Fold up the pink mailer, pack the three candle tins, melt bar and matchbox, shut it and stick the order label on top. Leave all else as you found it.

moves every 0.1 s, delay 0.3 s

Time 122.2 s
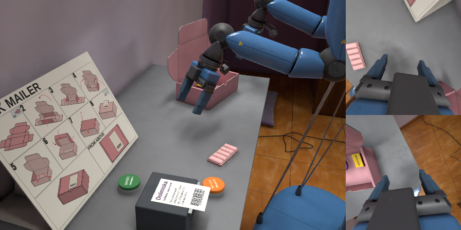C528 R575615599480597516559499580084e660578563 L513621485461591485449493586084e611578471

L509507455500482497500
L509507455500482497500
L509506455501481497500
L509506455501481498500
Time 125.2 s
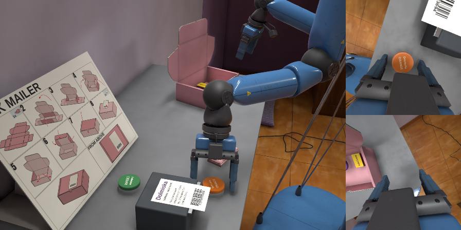C528 R575615599480597516559499580084e660578563 L526642417497595469401500511084e599578470

hold
hold
hold
hold
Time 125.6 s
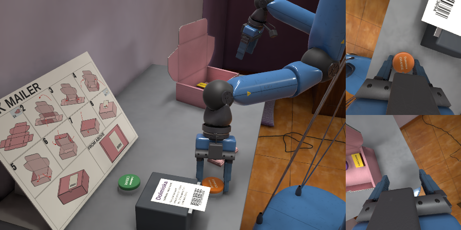C528 R575615599480597516559499580084e660578563 L526642417497595469401500511055e599578470

L500499500500500500490
hold
hold
L500500500
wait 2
L500484500
L500470502500501500500
L498467512500506500500
L496471523500511500500
L493481531500515500500
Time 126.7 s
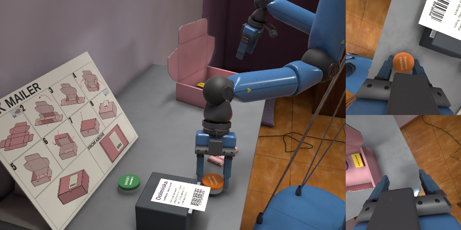C528 R575615599480597516559499580084e660578563 L525637417496595469401500511054e599578470

L491491535500518500500
L491495538500519500500
L491495538500518500500
L492495537501518500500
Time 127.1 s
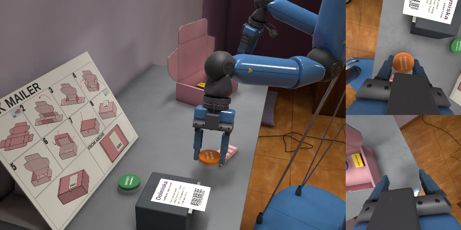C528 R575615599480597516559499580084e660578563 L523626428491595470404500529054e603578472

L492495537501518500500
L492495538500518500500
L492495538500519500500
L492494538501519500500
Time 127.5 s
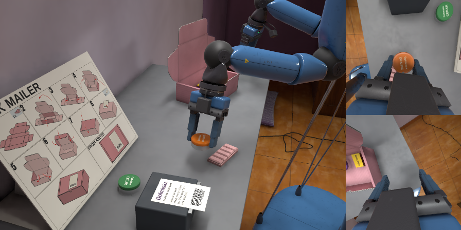C528 R575615599480597516559499580084e660578563 L519624444483595474416500555054e607578473

L491494538501518500500
L491495538500518500500
L492495538500519500500
L496495538501519500500
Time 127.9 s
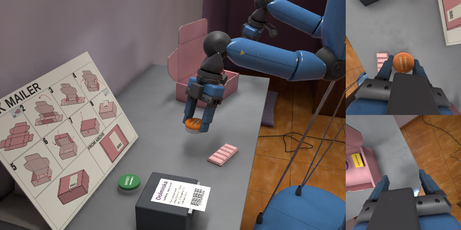C528 R575615599480597516559499580084e660578563 L516622461476595479435500576054e609578473

L500496539501518500500
L505498540501518500500
L510499541500518500500
L513499541500518500500
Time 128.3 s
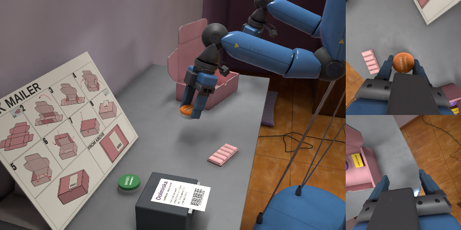C528 R575615599480597516559499580084e660578563 L513620478472595487459501591054e607578473

L514499542501519500500
L514500542501518499500
L514500542500518499500
L514499542500519500500
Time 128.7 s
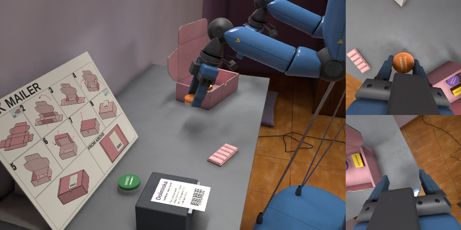C528 R575615599480597516559499580084e660578563 L517619497469595495486501599054e609578472

L514499542501519500500
L514500541501518500500
L514500541501518499500
L514499542500518499500
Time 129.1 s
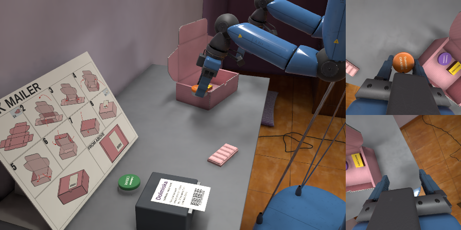C528 R575615599480597516559499580084e660578563 L523619515469595504515501599054e608578472

L514500542500518500500
L514504541501518500500
L513510538501517500500
L509524524500511499500
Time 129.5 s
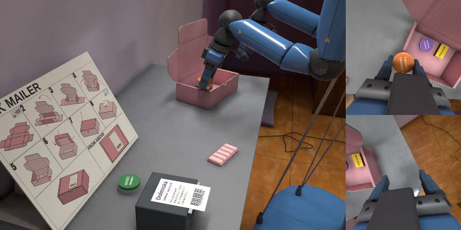C528 R575615599480597516559499580084e660578563 L530619534472595512541501591054e605578474

L503536510500505500500
L500537502501501500500
L499532500
L497524500
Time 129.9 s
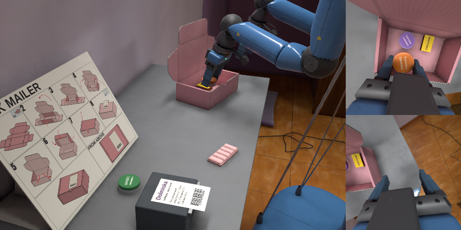C528 R575615599480597516559499580084e660578563 L534627547475595517559501581054e602578478

L496515502
L498507502
hold
L500501499
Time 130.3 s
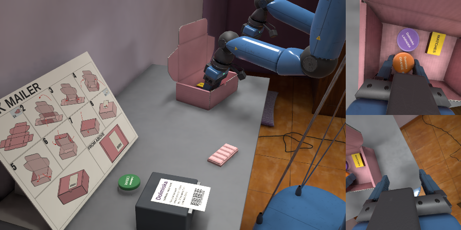C528 R575615599480597516559499580084e660578563 L533640548475595518559500581054e601578478

hold
L500501499500500500514
L500501499500500500506
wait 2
L500500500
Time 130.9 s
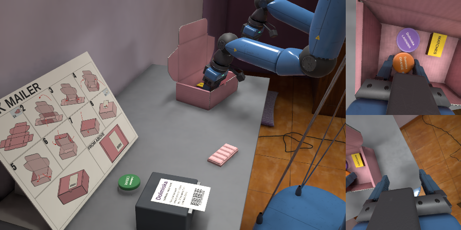C528 R575615599480597516559499580084e660578563 L533641549475595518559500581054e601578479

hold
hold
L500485500
L500469500
L500459500
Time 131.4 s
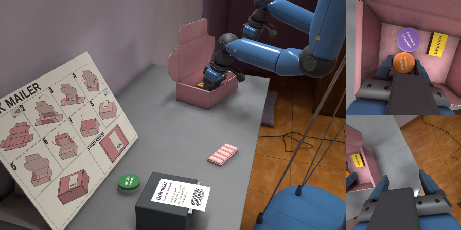C528 R575615599480597516559499580084e660578563 L533641548475595518559500581060e601578479

L500458500
L500473500
L500491500
hold
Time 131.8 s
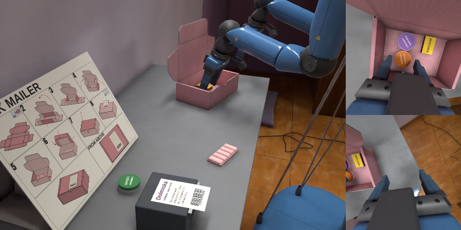C528 R575615599480597516559499580084e660578563 L533627548475595518559500581060e601578478

hold
hold
L497492492500499500524
L493486483500498500500
L487491470500497500500
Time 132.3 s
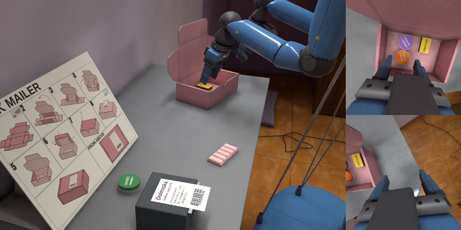C528 R575615599480597516559499580084e660578563 L533623548475595518559500581060e601578479

L482500459500495500500
L480504454500494500500
L479504453499494500500
L479504453499495500500
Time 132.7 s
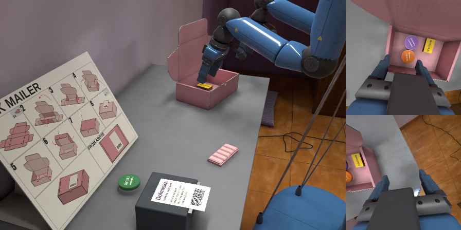C528 R575615600480597516559500580084e660578563 L530619541475595518557500582078e602578477

L480504453500495501500
L480504453500494501500
L479504453499494500500
L479504453499494500500
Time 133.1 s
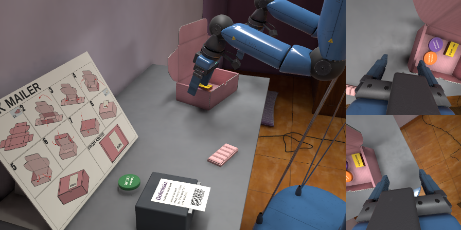C528 R575615599480597516559500580084e660578563 L521621520474595516550500587084e605578473

L479504453499494500500
L479504453499494501500
L479504453499494501500
L479504452499494500500
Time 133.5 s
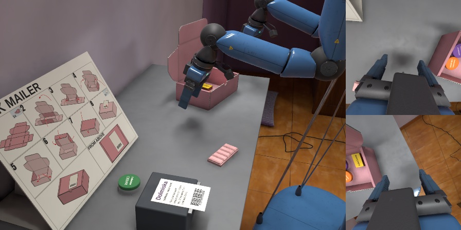C528 R575615599480597516559500580084e660578563 L512623500472595514542499591084e605578473

L479504453499495500500
L478504453499495500500
L478504452499494500500
L479504453500494500500
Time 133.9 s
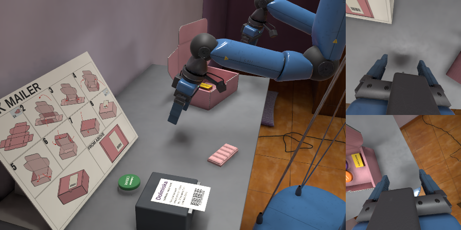C528 R575615599480597516559500580084e660578563 L503625479471595511534500594084e599578473

L479504453500494501500
L479504453499494501500
L479503453499494500500
L480503454499494500500
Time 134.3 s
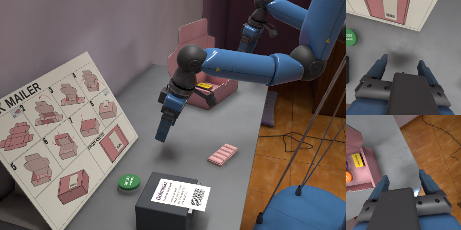C528 R575615599480597516559500580084e660578563 L494627458471595509527499596084e589577469

L481503457499495500500
L484503462500496500500
L486502467500496500500
L489501474499496500500
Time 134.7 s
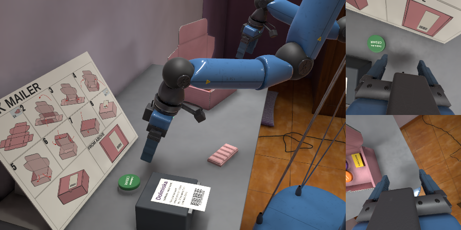C528 R575615599480597516559500580084e660578563 L485629437470595506518500598084e577573462

L492500481
L496500490
L499500497
hold
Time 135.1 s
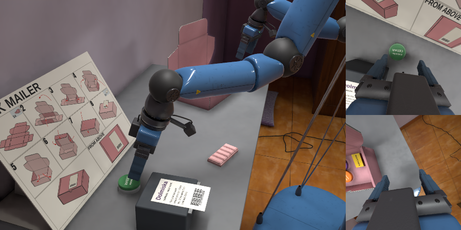C528 R575615599480597516559499580084e660578563 L478630422470595504512500599084e568568455

hold
hold
L496509498
L492518496
L491520497
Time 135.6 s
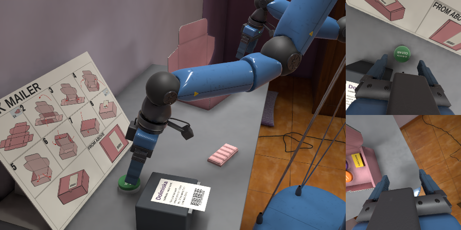C528 R575615599480597516559499580084e660578563 L477630420470595503512500599084e566567453

L492518498
L495515500
L497511501
L499505500
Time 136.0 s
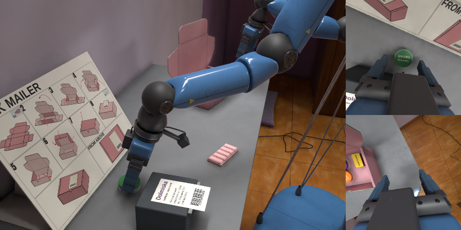C528 R575615599480597516559499580084e660578563 L475636419470595503512500599084e563565452

hold
hold
L500500500
L500500500500499500463
